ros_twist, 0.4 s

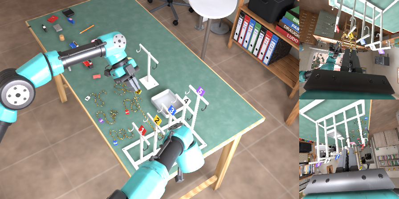R 659 -171 1083, 32 64 -70, -89 45 1, 4. L 725 63 1171, -3 -70 -71, 100 -4 0, 4. Camera 123 -528 2107, 49 42 -77, 67 -75 2

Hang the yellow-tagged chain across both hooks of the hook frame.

right_twist: {linear: {x: 0.009, y: -0.021, z: -0.010}, angular: {x: -0.04, y: 0.02, z: -0.01}}
right_gripper: {position: 0.000}
left_twist: {linear: {x: 0.013, y: -0.012, z: -0.084}, angular: {x: -0.03, y: 0.00, z: -0.04}}
left_gripper: {position: 0.000}
